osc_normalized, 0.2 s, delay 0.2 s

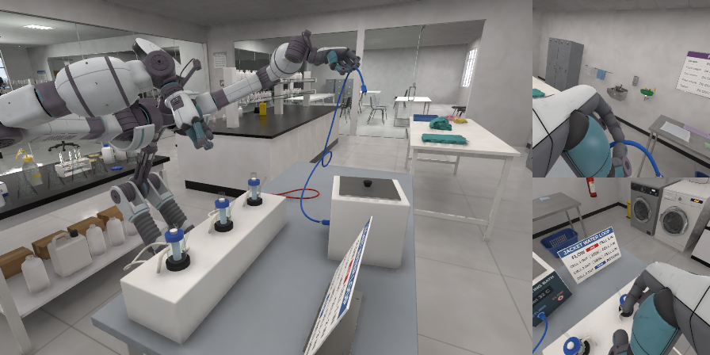R 631 -327 1183, 27 47 -84, 56 -79 -26, 19, tips 24 31 133, 25 85 135, 8 54 93. L 924 219 1384, 73 -30 -62, -56 -78 -29, 0, tips 25 -45 134, 28 -67 136, 9 -56 79. Base. Camera 1146 -971 1360, -43 84 -33, 89 45 -2

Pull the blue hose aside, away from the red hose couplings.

[0.000, 0.000, 0.000, 0.000, 0.000, 0.000, 0.68, 0.000, 0.000, 0.000, 0.000, 0.000, 0.000, 0.000, 0.000, 0.000, 0.184, 0.212, 0.057, -0.043, -0.001, 0.053, 1.00, 0.000, 0.000, 0.000, 0.000, 0.000, 0.000, 0.000, 0.000, 0.000, 0.000, 0.000, 0.000]
